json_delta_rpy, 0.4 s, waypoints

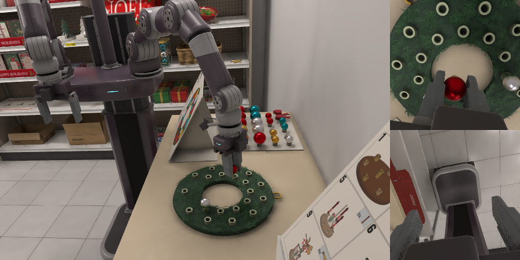R 349 -28 261, 0 0 -100, 0 -100 0, 94. L 433 512 111, 4 4 -100, 73 -68 0, 28. Base. Camera 1136 501 616, -88 -12 -46, -9 99 -8

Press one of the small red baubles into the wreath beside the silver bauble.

{"right": {"position": {"x": -0.1, "y": 0.0, "z": 0.0}, "rotation": {"roll": 0.1, "pitch": 0.0, "yaw": 0.0}}, "left": {"position": {"x": 80.3, "y": -34.7, "z": -14.8}, "rotation": {"roll": -0.3, "pitch": -0.4, "yaw": -10.0}, "grip": 0.00}}
